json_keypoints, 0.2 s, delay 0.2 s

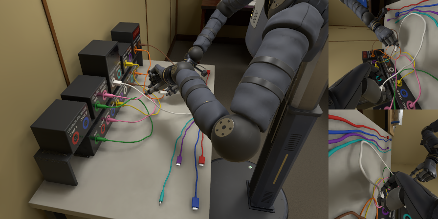R 422 -88 54, 72 21 -66, -24 97 5, 7, tips 15 31 124, 15 63 126, 6 44 66, -10 42 59, -21 41 53. L 464 91 179, 75 -1 -66, 0 100 0, 18, tips 15 -24 124, 16 -70 126, 6 -44 74, -10 -40 66, -21 -39 59. Base. Camera 266 829 673, 15 -78 -61, -98 -18 0
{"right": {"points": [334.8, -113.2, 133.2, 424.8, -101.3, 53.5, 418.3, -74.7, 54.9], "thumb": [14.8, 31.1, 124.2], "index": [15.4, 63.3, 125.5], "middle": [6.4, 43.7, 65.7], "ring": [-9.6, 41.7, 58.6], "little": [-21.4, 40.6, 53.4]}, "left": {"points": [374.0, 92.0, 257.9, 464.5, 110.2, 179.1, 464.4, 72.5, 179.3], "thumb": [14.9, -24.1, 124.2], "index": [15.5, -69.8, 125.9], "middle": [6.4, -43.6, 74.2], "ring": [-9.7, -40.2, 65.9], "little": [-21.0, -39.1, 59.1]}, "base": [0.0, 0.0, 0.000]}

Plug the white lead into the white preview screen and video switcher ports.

{"right": {"points": [377.6, -106.4, 154.2, 465.3, -94.1, 72.6, 461.3, -74.5, 73.8], "thumb": [14.0, 35.1, 123.2], "index": [15.5, 58.2, 124.5], "middle": [6.3, 43.7, 66.8], "ring": [-9.7, 41.6, 58.8], "little": [-21.2, 40.6, 53.8]}, "left": {"points": [374.2, 92.1, 257.8, 464.7, 110.3, 178.9, 464.6, 72.7, 179.1], "thumb": [15.0, -23.7, 124.2], "index": [15.4, -70.1, 125.8], "middle": [6.3, -43.7, 74.4], "ring": [-9.8, -40.2, 66.0], "little": [-20.6, -39.1, 59.2]}, "base": [0.1, 0.0, 0.000]}
